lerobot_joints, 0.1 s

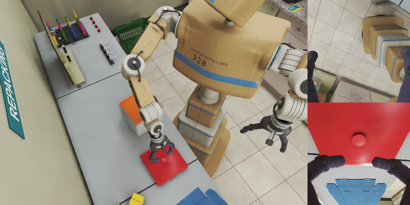R joints 84 4 -113 66 -47 3 2, 468 -31 884, 14 30 -94, -90 44 1, 38, tips 0 -28 130, 0 27 130. L joints 146 44 -123 128 -73 35 -102, 300 299 1152, 0 0 -100, 0 -100 0, 126, tips 0 75 146, 0 -74 147. Torso joints 585. Base. Camera 785 151 1925, -45 -32 -83, -53 85 -4
{"right_j1.pos": 83.7, "right_j2.pos": 3.6, "right_j3.pos": -112.8, "right_j4.pos": 66.3, "right_j5.pos": -46.5, "right_j6.pos": 2.6, "right_j7.pos": 1.9, "right_grip.pos": 30, "right_thumb_x.pos": 0.0, "right_thumb_y.pos": -27.7, "right_thumb_z.pos": 130.1, "right_index_x.pos": 0.0, "right_index_y.pos": 26.6, "right_index_z.pos": 130.5, "left_j1.pos": 146.0, "left_j2.pos": 43.6, "left_j3.pos": -123.1, "left_j4.pos": 128.4, "left_j5.pos": -73.1, "left_j6.pos": 34.9, "left_j7.pos": -101.5, "left_grip.pos": 100, "left_thumb_x.pos": 0.0, "left_thumb_y.pos": 74.6, "left_thumb_z.pos": 146.0, "left_index_x.pos": 0.0, "left_index_y.pos": -74.1, "left_index_z.pos": 146.5, "t1.pos": 585.2, "forward.pos": 0.0, "left.pos": 0.0, "turn_left.pos": 0.0}

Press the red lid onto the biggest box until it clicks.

{"right_j1.pos": 81.0, "right_j2.pos": 2.9, "right_j3.pos": -113.8, "right_j4.pos": 63.7, "right_j5.pos": -43.8, "right_j6.pos": 1.6, "right_j7.pos": 0.1, "right_grip.pos": 30, "right_thumb_x.pos": 0.0, "right_thumb_y.pos": -27.5, "right_thumb_z.pos": 130.1, "right_index_x.pos": 0.0, "right_index_y.pos": 27.0, "right_index_z.pos": 130.3, "left_j1.pos": 146.0, "left_j2.pos": 43.6, "left_j3.pos": -123.1, "left_j4.pos": 128.4, "left_j5.pos": -73.1, "left_j6.pos": 34.9, "left_j7.pos": -101.5, "left_grip.pos": 100, "left_thumb_x.pos": 0.0, "left_thumb_y.pos": 74.6, "left_thumb_z.pos": 146.0, "left_index_x.pos": 0.0, "left_index_y.pos": -74.1, "left_index_z.pos": 146.5, "t1.pos": 585.2, "forward.pos": 0.0, "left.pos": -0.1, "turn_left.pos": 0.0}
